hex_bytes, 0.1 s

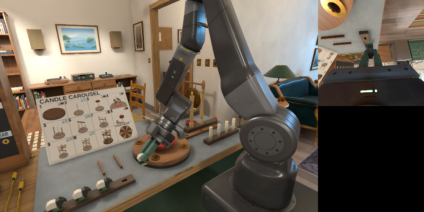R -70 345 509, -63 68 -38, 52 1 -85, 13. Base. Camera 1319, -1 31 95, 100 4 0

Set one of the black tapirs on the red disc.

8B97DA707800800800FF6800800800
